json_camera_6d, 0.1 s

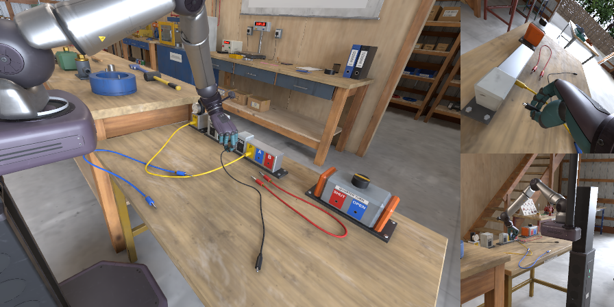R -8 -24 841, -3 85 53, 64 42 -64, 6, tips 15 36 124, 23 57 125, 6 57 125, -10 43 56, -22 42 51. Base. Camera 460, 9 -86 -49
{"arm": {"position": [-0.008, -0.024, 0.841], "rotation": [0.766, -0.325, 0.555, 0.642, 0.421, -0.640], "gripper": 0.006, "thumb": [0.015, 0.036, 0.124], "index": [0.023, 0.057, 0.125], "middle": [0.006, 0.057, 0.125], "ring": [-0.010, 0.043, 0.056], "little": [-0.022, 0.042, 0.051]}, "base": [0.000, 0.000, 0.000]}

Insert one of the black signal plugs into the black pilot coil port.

{"arm": {"position": [-0.003, -0.018, 0.860], "rotation": [0.773, -0.312, 0.552, 0.634, 0.426, -0.646], "gripper": 0.000, "thumb": [0.017, 0.056, 0.116], "index": [0.022, 0.047, 0.122], "middle": [0.005, 0.049, 0.121], "ring": [-0.010, 0.043, 0.056], "little": [-0.021, 0.041, 0.052]}, "base": [0.000, 0.000, 0.000]}
